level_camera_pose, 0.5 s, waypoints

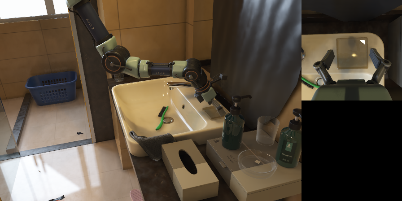R 262 584 999, 51 85 14, 26 0 -96, 96. Base. Camera 677, -2 47 88, 100 5 0
R565646500551585514526500404096 B500500500

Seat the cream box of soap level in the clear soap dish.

R557616510547586521544498410096
